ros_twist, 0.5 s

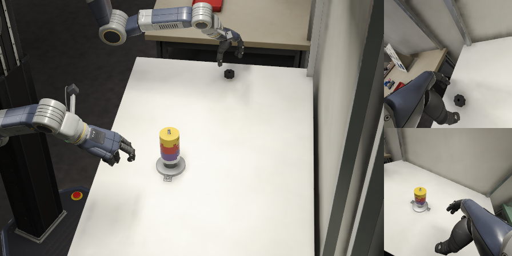R 440 -193 200, -11 31 -95, 94 35 0, 84, tips 15 -2 124, 24 96 125, 7 96 126, -10 40 66, -21 40 59. L 467 487 85, 0 -1 -100, -37 -93 1, 71, tips 15 -4 124, 24 -89 126, 6 -89 125, -10 -40 66, -21 -40 59. Base. Camera 1199 -1140 1357, -36 65 -67, 88 47 -1

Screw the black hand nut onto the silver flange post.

right_twist: {linear: {x: 0.000, y: 0.000, z: 0.000}, angular: {x: 0.00, y: 0.00, z: 0.00}}
right_gripper: {position: 0.084}
right_thumb: {thumb_x: 0.000, thumb_y: 0.000, thumb_z: 0.000}
right_index: {index_x: 0.000, index_y: 0.000, index_z: 0.000}
right_middle: {middle_x: 0.000, middle_y: 0.000, middle_z: 0.000}
right_ring: {ring_x: 0.000, ring_y: 0.000, ring_z: 0.000}
right_little: {little_x: 0.000, little_y: 0.000, little_z: 0.000}
left_twist: {linear: {x: -0.001, y: 0.008, z: -0.002}, angular: {x: 0.00, y: 0.00, z: 0.03}}
left_gripper: {position: 0.071}
left_thumb: {thumb_x: 0.000, thumb_y: 0.000, thumb_z: 0.000}
left_index: {index_x: 0.000, index_y: 0.000, index_z: 0.000}
left_middle: {middle_x: 0.000, middle_y: 0.000, middle_z: 0.000}
left_ring: {ring_x: 0.000, ring_y: 0.000, ring_z: 0.000}
left_little: {little_x: 0.000, little_y: 0.000, little_z: 0.000}
cmd_vel: {linear: {x: 0.000, y: 0.000}, angular: {z: 0.000}}
